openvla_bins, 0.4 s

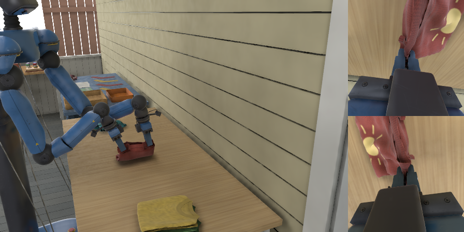R -256 157 1536, 36 83 43, 37 30 -88, 10. L -128 136 1586, 19 90 38, -37 -30 88, 10. Base. Camera 753, -3 -94 -33

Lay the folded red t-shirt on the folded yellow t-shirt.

127 111 122 128 128 128 17 128 111 122 128 128 128 8 128 128 128
